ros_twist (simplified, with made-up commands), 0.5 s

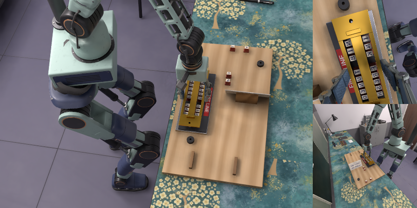R 359 -158 75, 0 0 -100, -97 25 0, 71. Camera 319 -952 1270, -6 54 -84, 99 -5 -11

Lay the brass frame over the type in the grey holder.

twist: {linear: {x: 0.000, y: 0.000, z: -0.010}, angular: {x: 0.00, y: 0.00, z: 0.00}}
gripper: {position: 0.060}
